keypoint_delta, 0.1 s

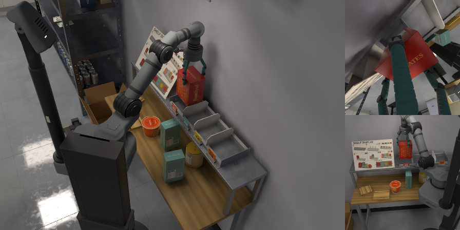R 136 1044 1422, -1 100 2, 47 2 -88, 116. Base. Camera 1512, 2 68 73, 100 -4 0

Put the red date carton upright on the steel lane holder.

R499532500502501495498499503
